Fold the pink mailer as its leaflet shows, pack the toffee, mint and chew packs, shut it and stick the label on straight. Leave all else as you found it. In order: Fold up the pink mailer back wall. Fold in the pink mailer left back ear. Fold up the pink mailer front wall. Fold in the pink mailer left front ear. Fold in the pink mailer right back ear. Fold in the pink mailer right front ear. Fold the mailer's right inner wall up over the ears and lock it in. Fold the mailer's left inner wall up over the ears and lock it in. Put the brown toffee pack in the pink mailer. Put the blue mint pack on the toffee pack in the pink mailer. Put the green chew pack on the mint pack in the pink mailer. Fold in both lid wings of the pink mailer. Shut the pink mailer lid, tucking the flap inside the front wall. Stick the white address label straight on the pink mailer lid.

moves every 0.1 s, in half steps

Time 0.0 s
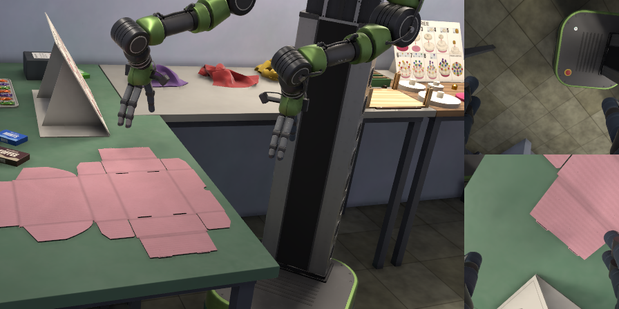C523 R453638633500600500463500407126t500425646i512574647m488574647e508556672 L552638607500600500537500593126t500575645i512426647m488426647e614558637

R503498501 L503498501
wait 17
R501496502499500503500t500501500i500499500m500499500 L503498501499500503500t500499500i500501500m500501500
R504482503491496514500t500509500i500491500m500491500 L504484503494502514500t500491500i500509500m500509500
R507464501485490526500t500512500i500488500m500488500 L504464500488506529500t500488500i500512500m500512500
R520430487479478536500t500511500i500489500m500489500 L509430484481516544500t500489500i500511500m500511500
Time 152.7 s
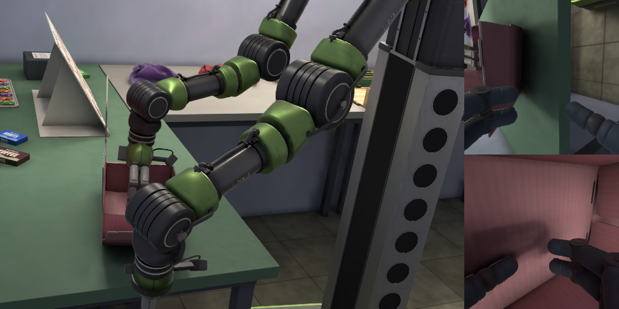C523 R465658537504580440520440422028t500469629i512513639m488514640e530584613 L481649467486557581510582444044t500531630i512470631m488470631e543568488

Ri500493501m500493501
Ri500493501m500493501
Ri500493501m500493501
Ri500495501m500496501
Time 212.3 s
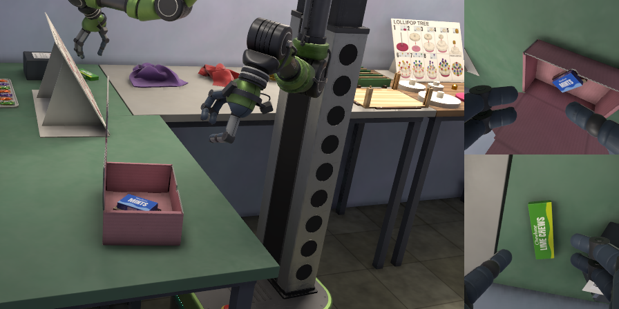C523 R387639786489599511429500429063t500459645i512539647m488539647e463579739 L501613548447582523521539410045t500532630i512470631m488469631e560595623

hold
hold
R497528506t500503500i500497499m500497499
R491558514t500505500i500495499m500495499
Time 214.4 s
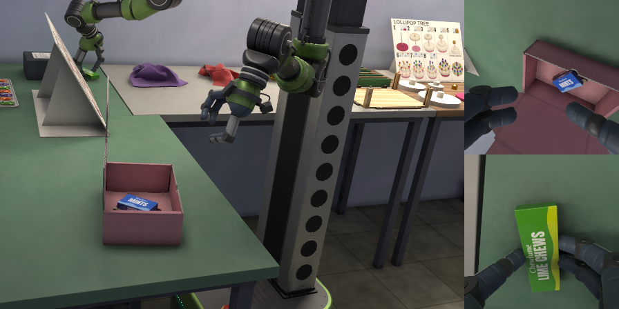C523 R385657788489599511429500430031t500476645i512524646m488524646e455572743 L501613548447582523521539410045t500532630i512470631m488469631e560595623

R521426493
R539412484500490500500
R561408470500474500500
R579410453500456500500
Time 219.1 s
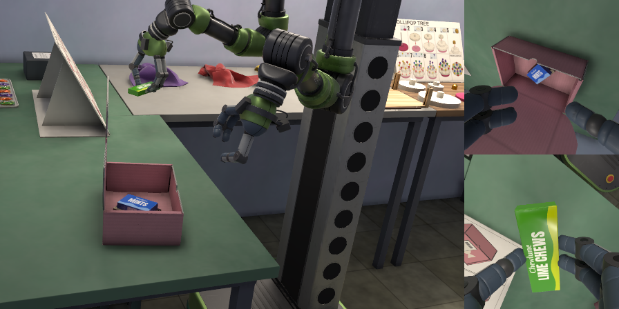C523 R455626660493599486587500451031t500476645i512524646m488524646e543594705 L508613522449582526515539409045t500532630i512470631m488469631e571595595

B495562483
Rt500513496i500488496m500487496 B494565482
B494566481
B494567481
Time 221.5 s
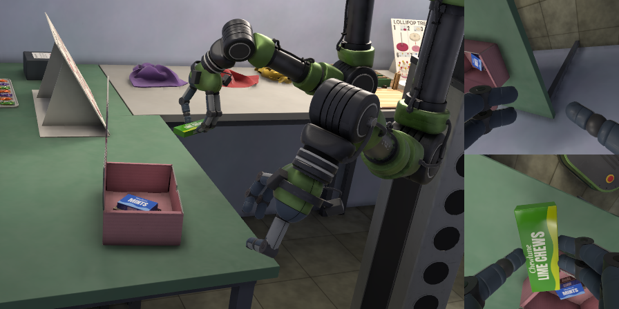C523 R493626593490599488577500436031t500476645i512523646m488524646e590594619 L520613448455582535498539408045t500532630i512469631m488469631e596595505

Lt500520514i500481513m500482513
Lt500534516i500467516m500467516
Lt500533511i500464510m500465510
hold
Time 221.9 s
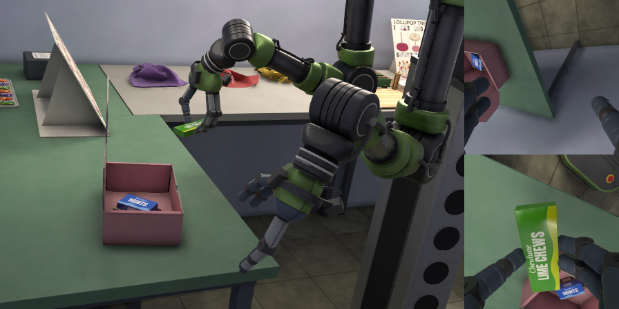C523 R493626593490599488577500436031t500476645i512523646m488524646e590594619 L520613448455582535498539408119t500568647i512432648m488432647e596595505

Lt500510499i500489499m500489499
Lt500505498
Lt500503499
R501498497 L499498503t500497500i500504500m500504500
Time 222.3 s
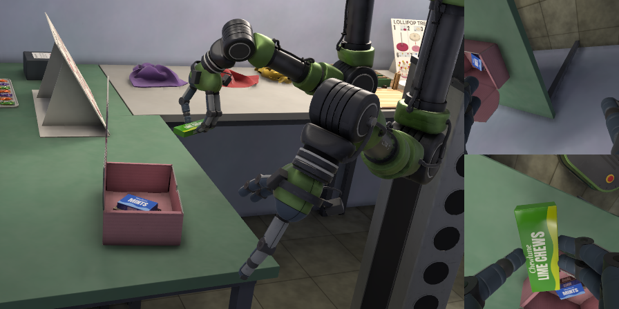C523 R493626593490599488577500436031t500476645i512523646m488524646e590594619 L520613448455582535498539408126t500575645i512426647m488426646e596595505

R493500479 L482496514500504500500t500488500i500512500m500512500
R481502451 L460492531497512499500i500512500m500512500
R464506415 L427486550492534498500t500490499i500511499m500511499
R450508386 L400482567486556496500t500489500i500511500m500511500
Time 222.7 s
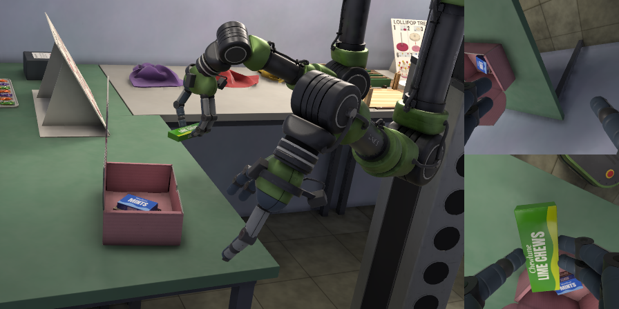C523 R490626586490599488577500436031t500476645i512523646m488524646e584595617 L514612452458583537492537408105t500562646i512440647m488440647e594595503

R443508367 L382480577484572495500t500488500i500511500m500512500
R441508359 L376478582481578494500t500488500i500512500m500512500
R440506358 L375478585481580494500t500489500i500512500m500512500
R441508357 L375476588481580494500t500489500i500512500m500512500
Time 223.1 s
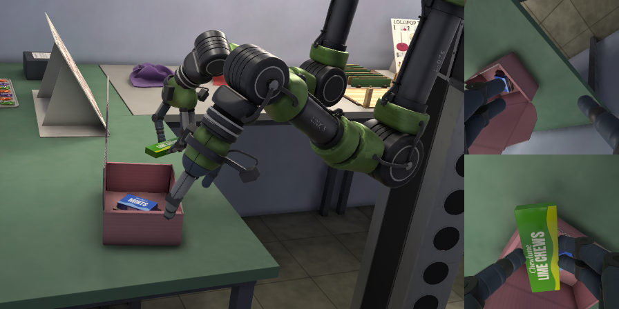C523 R479628561490599489577500436031t500476645i512523646m488524646e568594607 L492609467481589542450528418074t500546646i512455647m488456647e581594496

R442512358 L375476588482582496500t500488500i500512500m500512500
R444520366 L375476588482582496500t500488500i500512500m500512500
R457544398 L375476588482582496500t500488500i500511500m500511500
R473566433 L378476586482578496500t500494499i500505499m500505499
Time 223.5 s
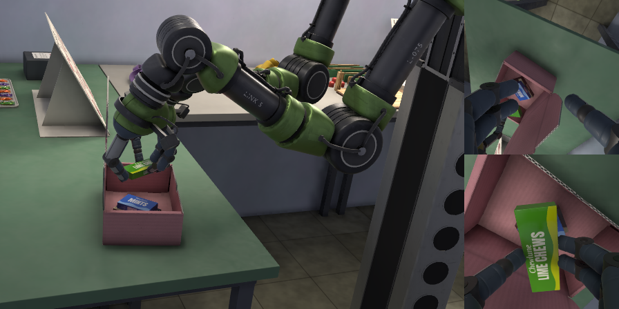C523 R470633540490599489577500436031t500476645i512523646m488524646e554590593 L471605481503593536418523447046t500532646i512469647m488469647e561588493

R488578470 L392478578485564497500t500497500i500503500m500502500
R497574490 L412480568490546498500t500495499i500504500m500504500
R500562500 L436484550t500487497i500510498m500509498
R504548503 L457488534498510501500t500497500i500502500m500502500
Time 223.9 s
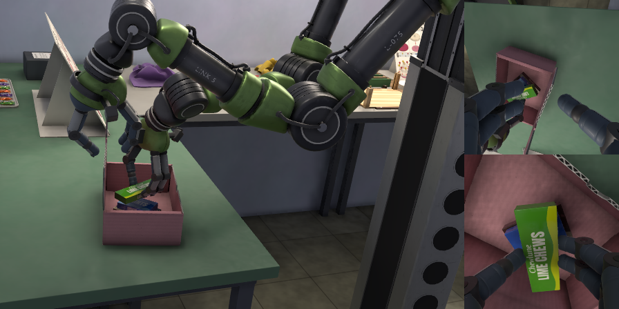C523 R469644537490599488577500436031t500476645i512523646m488524646e552589591 L458603490513595529408522467036t500526645i512473646m488473646e545580495

R503534501 L476494519t500503501
R503522501 Li500496501
R501512502
hold
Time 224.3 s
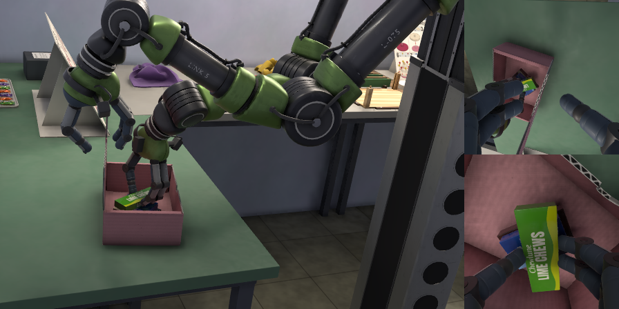C523 R469650537490599488577500436031t500476645i512523646m488524646e552589591 L455602493513595528408522468039t500529645i512472646m488473646e543578496

Lm500499500
hold
hold
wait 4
Rt500506499i500494499m500493498
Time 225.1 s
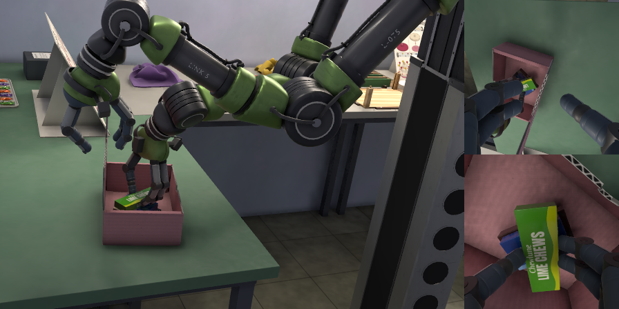C523 R469650537490599488577500436031t500476645i512523646m488524646e552589591 L455602493513595528408522468039t500529645i512472646m488472646e543578496

Rt500501500i500499500m500499500
Rt500499500i500502500m500502500
Rt500498500i500503500m500503500
Rt500497500i500504500m500504500 L501496502
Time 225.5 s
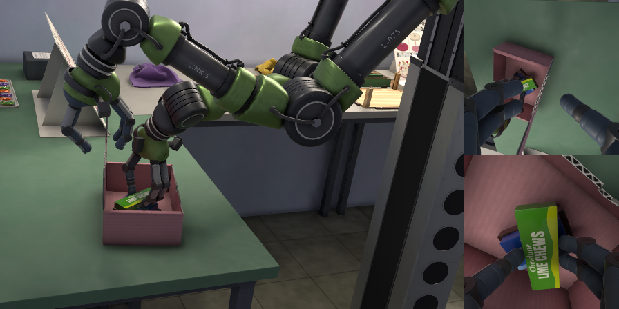C523 R469650537490599488577500436035t500473645i512525646m488526647e552589591 L455602493513595528408522468039t500529645i512472646m488472646e543578496

Rt500493500i500507500m500507500
hold
hold
Rt500498500i500502500
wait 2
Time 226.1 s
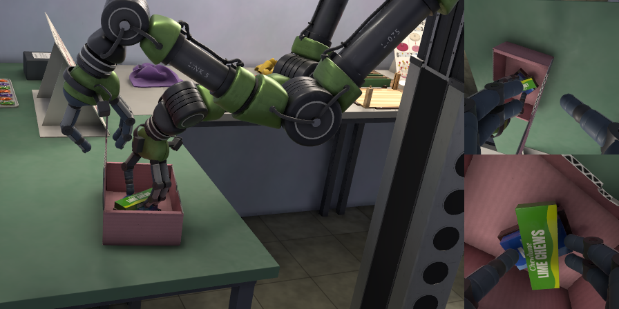C523 R469650537490599488577500436049t500466645i512532646m488532647e552589591 L454602493513595528408522468039t500529645i512472646m488472646e543578496

R503496501
R503486501
R503472501
R501452502
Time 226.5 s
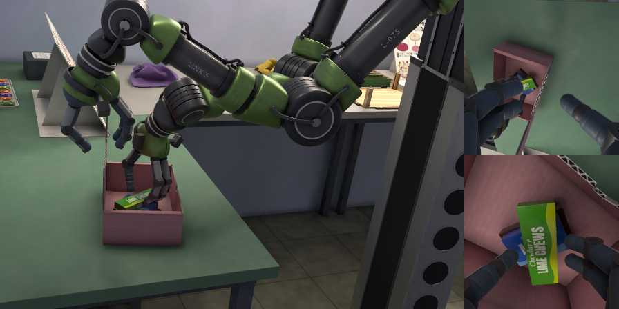C523 R469647537490599488577500436049t500466645i512532646m488532647e552589591 L454602493513595528408522468039t500529645i512472646m488472646e543578496

R501432502
R501416502
R503410501
R518412513499496498500
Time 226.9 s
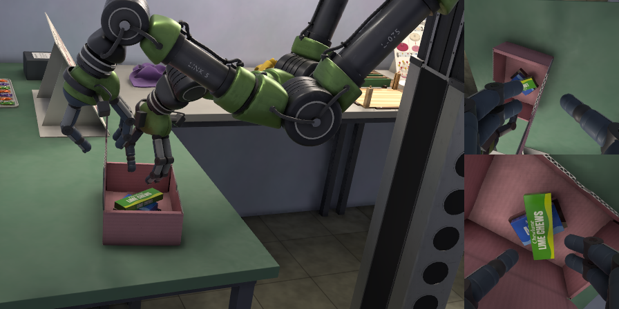C523 R469634537490599488577500436049t500466645i512532646m488532647e552589591 L454602493513595528408522468039t500529645i512472646m488472646e543578496

R551418536498486496500
R563424566496474493500
R551422595493462490500 L504498503
R510420612491456487500
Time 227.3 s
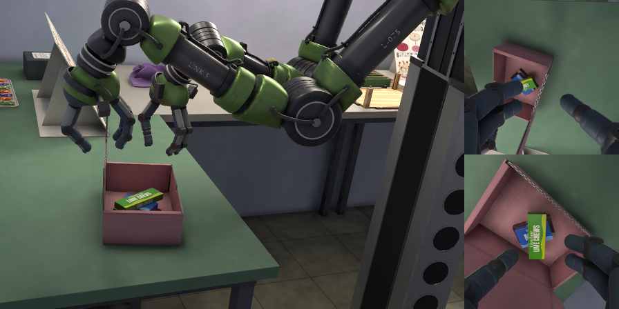C523 R477621548496599484585495448049t500466645i512532646m488533647e558592598 L455602493513595528408522468040t500529645i512472646m488472646e543578496

R466424618491452487500
R431430616491450487500
R414434614491450487500
R400438606491450487500
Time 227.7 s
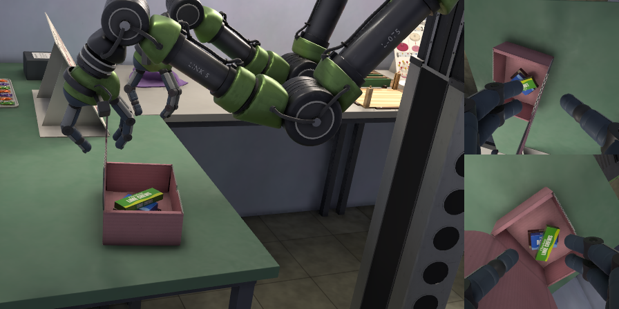C523 R467609567510597479596485475049t500466645i512532646m488533647e552591603 L454602493513595528408522468040t500529645i512472646m488472646e543578496

R386444588491450487500
R383456561492456489500
R389470525494464492500
R410484501495478496500
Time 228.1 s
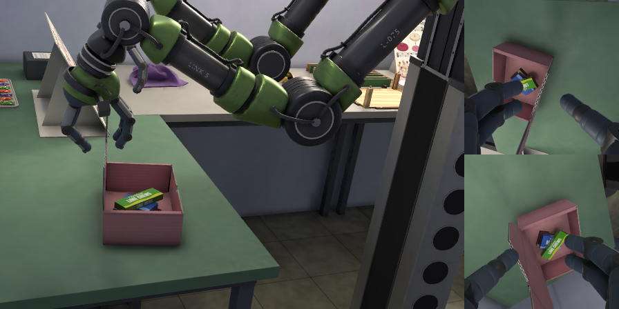C523 R448603576522595478597478499049t500466645i512532646m488533647e532583604 L454602493513595528408522468040t500529645i512472646m488472646e543578496

R434492490497488499500
R460496489
R480498493
hold
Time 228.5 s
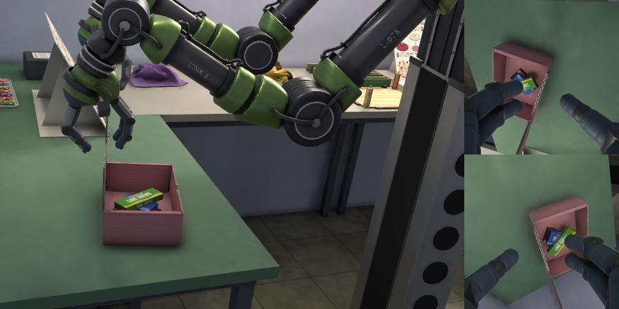C523 R440602574523595478597477503049t500466645i512532646m488533647e524578603 L455602493513595528408522468040t500529645i512472646m488472646e543578496

hold
hold
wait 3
R504498500
hold
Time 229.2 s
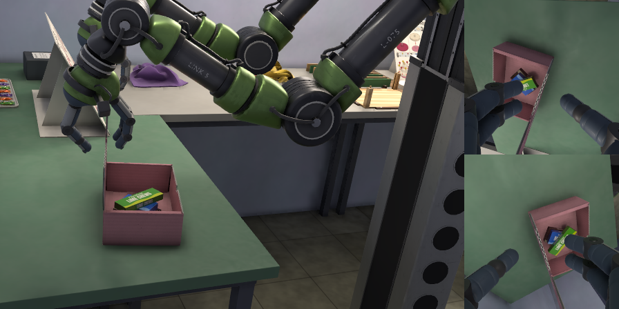C523 R440602574522595478597478503049t500466645i512532646m488533647e524578603 L454602493513595528408522468040t500529645i512472646m488472646e543578496

hold
hold
R507526492t500504500i500496500m500496500 L506526508
R514554484t500503500i500498500m500498500 L511554512502500499500
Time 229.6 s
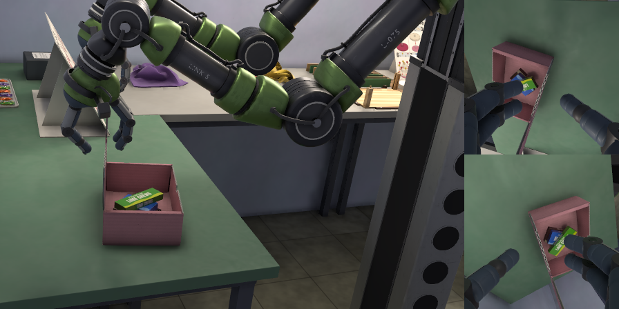C523 R441604574522595478597478503046t500468645i512531646m488531647e524578603 L455604493513595528408522468040t500529645i512472646m488472646e543579496

R519570481t500508499i500494499m500494499 L514570518
R518566483t500501500i500499500m500499500 L512564518
R515550490500500500500t500506499i500494499m500494499 L511550517
R510534493t500499501i500500501m500500501 L507534512
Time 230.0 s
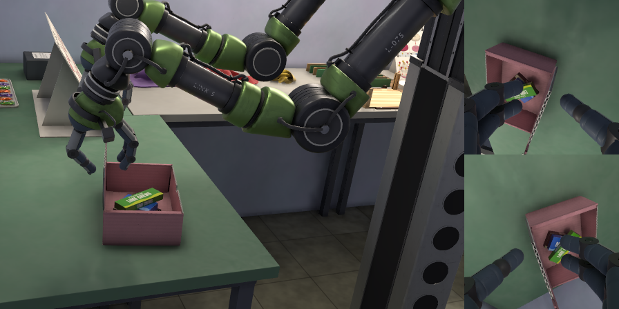C523 R443615571523595478597477503037t500473645i512527646m488527646e529581602 L456614496513595529408523468040t500529645i512472646m488472646e547581497

R507518496 L505520509
hold
L503502501
hold
hold
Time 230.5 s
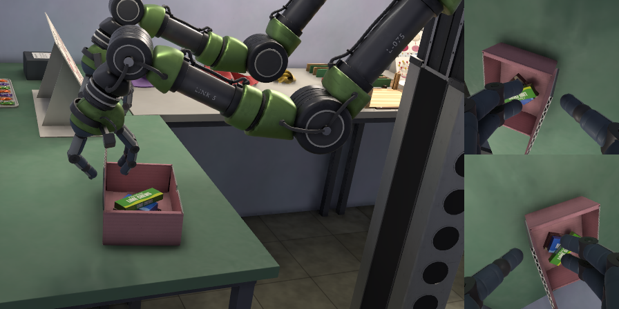C523 R444616570523595478597477503040t500471646i512528647m488528647e530582602 L457617497513595529408523468040t500529645i512472646m488472646e548582498

hold
Rt500506500i500494500m500494500 Lt500495500i500505500m500504500
hold
Rt500506500i500494500m500494500 Lt500495500m500504500
Rt500506500i500494500m500494500 Lt500495500i500505500m500504500
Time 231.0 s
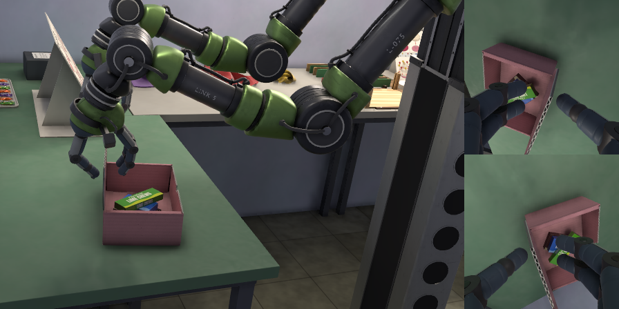C523 R444616570523595478597477503029t500477646i512523647m488523647e530582602 L457617497513595529408523468031t500524645i512476646m488476646e549582498

Rt500506500i500494500m500494500 Lt500495500i500505500m500504500
Rt500506500i500494500m500494500 Lt500495500m500504500
Rt500506500i500494500m500494500 Lt500495500i500505500m500504500
Rt500506500i500494500m500494500 Lt500495500i500505500m500504500
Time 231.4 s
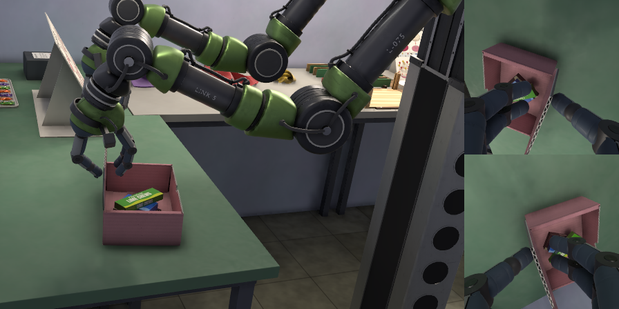C523 R444616570523595478597477503015t500484646i512516647m488516647e530582602 L457616497513595529408523468020t500518645i512481646m488480646e548582498

Rt500506500i500494500m500494500 Lt500495500i500505500m500504500
Ri500494499m500493499 Lt500495500i500505500m500504500
Rt500500499i500494499m500493499 Lt500495500i500505500m500504500
Ri500494500m500494500 Lt500495500i500505500m500504500
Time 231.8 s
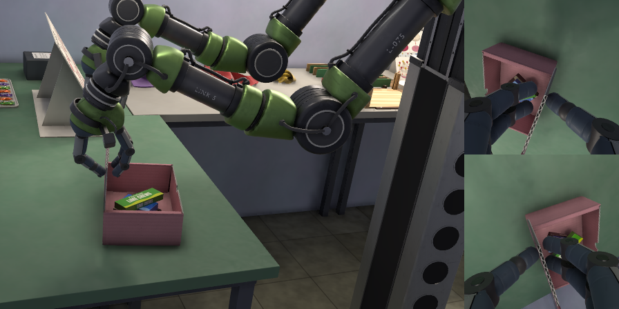C523 R444616571523595478597477503004t500488646i512510647m488510647e530582602 L457617497513595529408523468011t500513646i512487647m488484646e548582498

Ri500495500m500499500 Lt500495500i500505500m500504500
Rt500505498i500499499m500498498 Lt500495500i500505500m500504500
Rt500512496i500496497m500494497 Lt500501500i500505500m500504500
Rt500516493i500492495m500489495 Li500505500m500505500
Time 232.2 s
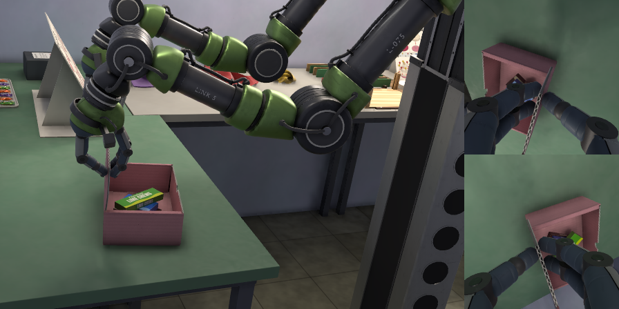C523 R444616570523595478597477503000t500489645i512505646m488508647e530582602 L457617496513595529408523468001t500509646i512492647m488488647e548582498

Rt500515493i500491495m500487494 Lt500493497i500504498m500503499
Rt500513494 Lt500485494i500506497m500506497
Rm500487494 Lt500481491i500509495m500509495
Lt500484492i500511494m500510495
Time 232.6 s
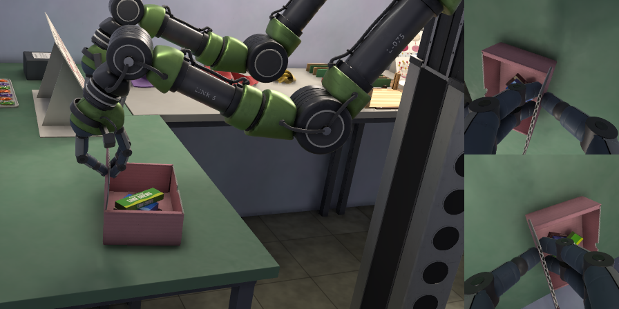C523 R444617570523595478597477503000t500491644i512505645m488508646e530582602 L457616497513595529408523468000t500507645i512493647m488489646e548582498

Li500512494m500512495
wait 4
R503498501 L503498501
R503498501499500498500
R505498502 L505498502502500499500
R505498502498500496500 L508498502504500498500
R507498501 L508498502
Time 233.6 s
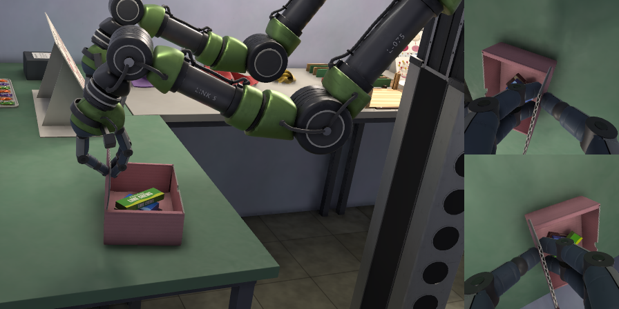C523 R444616571523595478597477503000t500491644i512505645m488508646e530582603 L457617497514595529408523469000t500506645i512493646m488490646e549582498

R507498501496502497500 L508498502504500498500
R507498501 L508498502504500498500
R513500500497518499500 L512498505504484498500
R524500498499546498500 L522498511502454499500
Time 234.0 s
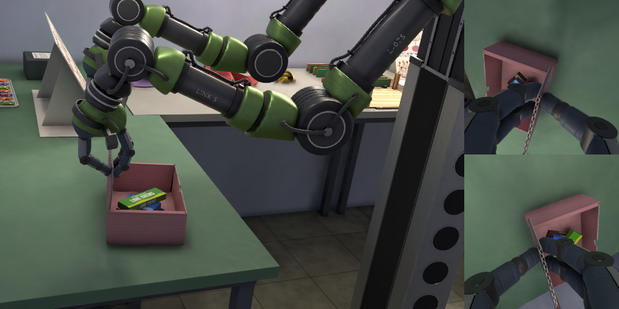C523 R445616571524594476597475501000t500491644i512505645m488508646e530582603 L458617497514594532409525467000t500506645i512493646m488490646e549583498

R534498495499574498500 L530498518500426500500
R540498490500592500500 L534498525500408500500
R541498483498600501500 L532498530501400502500
R540498477497604504500 L528498535502398504500
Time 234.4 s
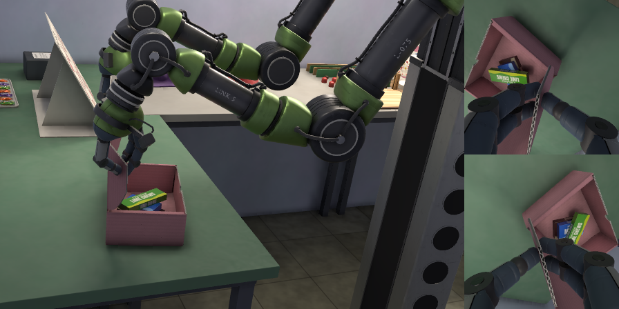C523 R450616570511594467587475458000t500491644i512505645m488507646e539587603 L463616500499594535433525430000t500507645i512493646m488491646e557587501

R537500471496604505500 L525500539502396508500
R540504469494604510500 L525502543501396511500t500485493i500514494m500509496
R542508468492600515500 L530506543502400517500
R546512471489592522500 L533512544503408523500
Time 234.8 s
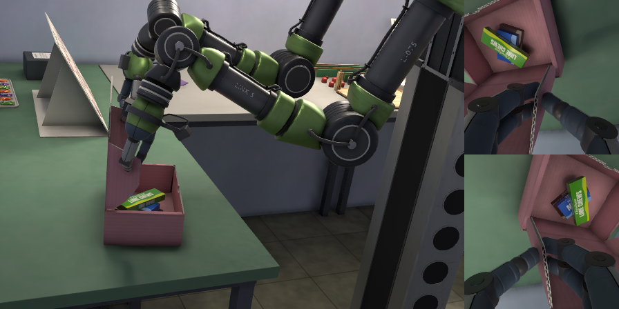C523 R456617565486593465550476417000t500491644i512506645m488506646e548590602 L466617506474593528482524405000t500507645i512492647m488492646e565590505

R549520478487576530500t500512495i500489495 L539520538504426532500
R554530487485554535500 L547530532503446539500
R549530494487532534500 L544528522501468536500
R533522498492516523500 L530520513500484525500
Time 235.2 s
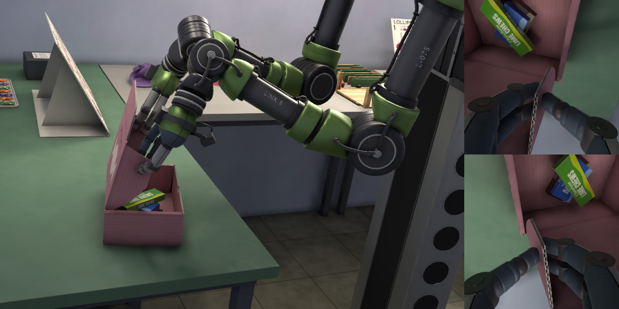C523 R463620563458585468522475406000t500491644i512506645m488506646e562594605 L473621511449585516512525404000t500507645i512492647m488491646e581594507

hold
hold
hold
hold
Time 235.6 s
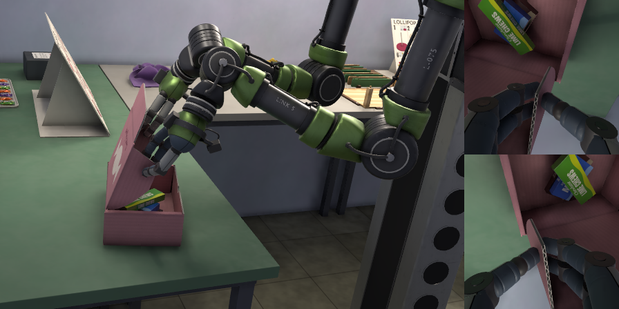C523 R465621563453582468521475405000t500491644i512506645m488506646e566594607 L474622511444582514514526404000t500507645i512492647m488491646e585594507

R520524503497498520500 L520522503495502521500
R538544507495496541500 L537544505492504540500
R550562509494494556500 L551562507488508554500
R551566511494490557500 L553566506487510557500
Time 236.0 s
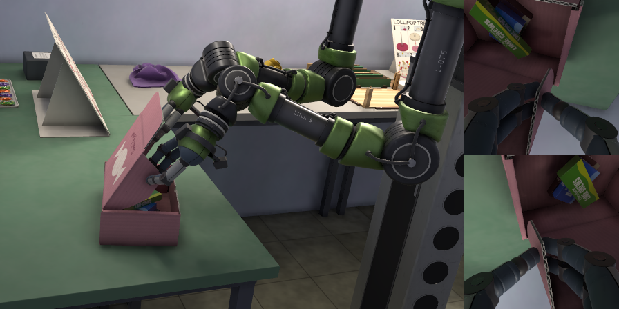C523 R468626564439572466526477406000t500491644i512506645m488506646e578595614 L477627512431572512508524403000t500506645i512492647m488491646e598595504

R541568510497488554500 L543568504485510553500t500486494i500515493
R534566509500490550500 L534566504485510549500
R523554506498492539500 L522554504489508538500
R517538502496494527500 L514538506494506526500
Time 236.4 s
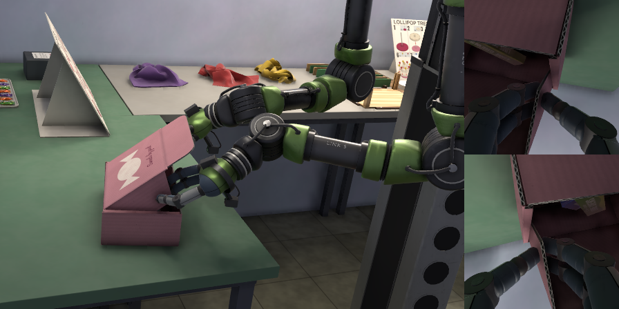C523 R474636565423551462536486408000t500491644i512506645m488506646e589594624 L483637512414551510498516401000t500506645i512492647m488491646e613593500

R506510499498496505500 L506508503498504505500
R497482499503500485500 L496480502501502486500
R485456497505500468500 L486454499505500468500
R479448495506500460500 L481444499506500460500
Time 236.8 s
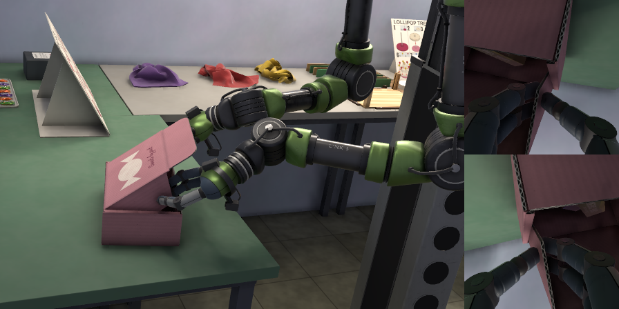C523 R473635565425554462536485408000t500491644i512506645m488506646e589594623 L483636512416553511497516401000t500506645i512492647m488491646e613593500

R484460495504498469500 L484456500505502468500
hold
R499492498 Li500516492
R502496499501500497500t500511496i500488494
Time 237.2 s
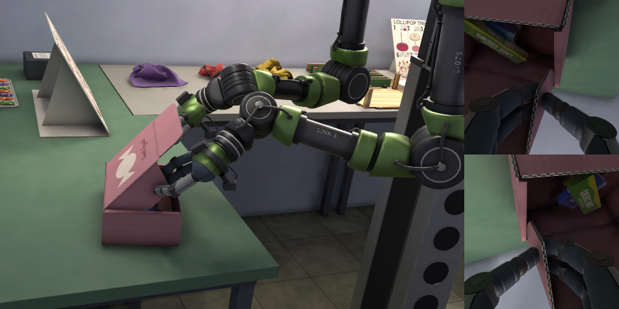C523 R471630565433564462535482408000t500491644i512506645m488506646e585594620 L481631511424564513499519402000t500506645i512492647m488491646e607594502

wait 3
Rt500506498i500494497m500495498
Rt500499500i500499500m500499500
Rt500498500i500502500m500501500
Rt500497500i500503500m500503500
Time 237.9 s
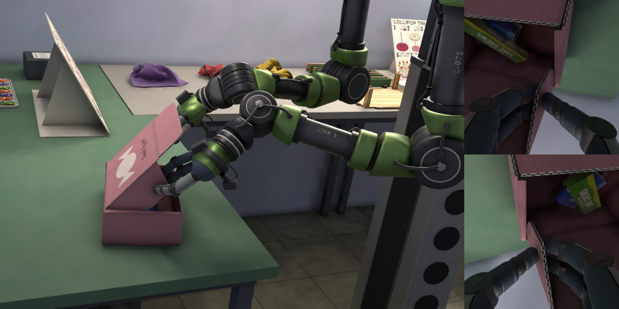C523 R471630565433565463534482408000t500489645i512506646m488506646e585595619 L481630511424564513499519402000t500506645i512492647m488491646e607594502

Rt500497500i500504500m500504500
Rt500493500i500509500m500510500
Rt500482500i500517501m500518501
Rt500478500i500518501m500518501
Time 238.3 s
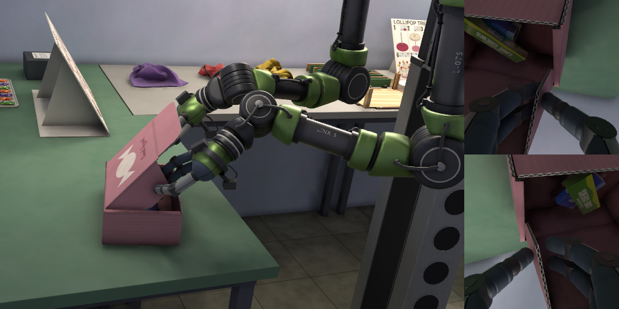C523 R471630565434565463534482408019t500480645i512515646m488516646e585595619 L481630511424564513499519402000t500506645i512492647m488491646e607594502

Rt500488500i500514501m500513500
Rt500497500
Rt500502500
Rt500502500
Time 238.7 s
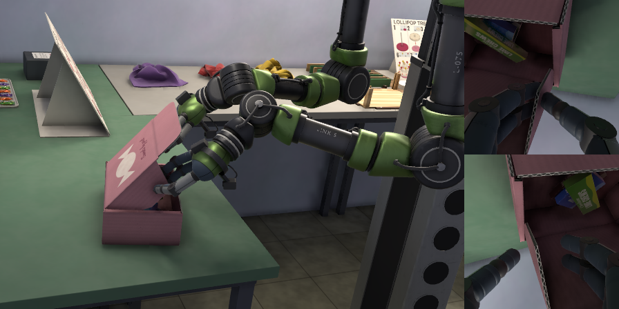C523 R471630565433565463534482408043t500469645i512529647m488529646e585595619 L481630512424564513499519402000t500506645i512492647m488491646e607594502

Rm500501500
hold
R506496503
R513488507 Lt500487494i500516491m500509496
R525476514
R541462521
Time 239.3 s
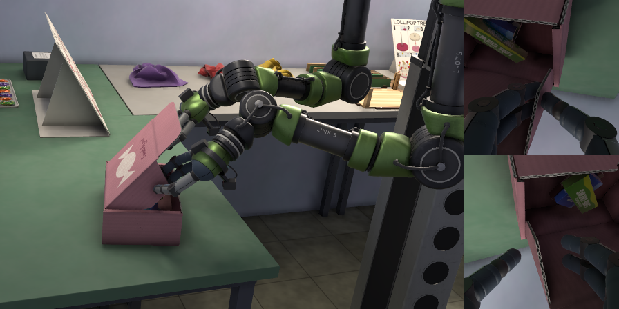C523 R473628565433565463534482408043t500469645i512529647m488529646e586594620 L481630512424564513499519402000t500506645i512493647m488490646e607594502

R555448530
R566436535
R568418525509486500500
R563396503525464496500
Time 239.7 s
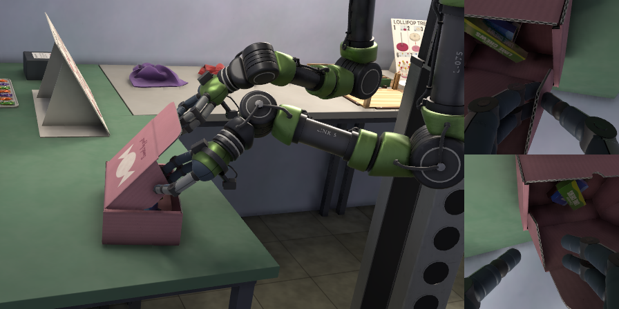C523 R484617570435566462538484409043t500469645i512529647m488529646e594593627 L481630512424564513499519402000t500506645i512493647m488490646e607594502

R549378474543442491500
R537372451554424487500
R517380425562414485500
R495396403566410483500
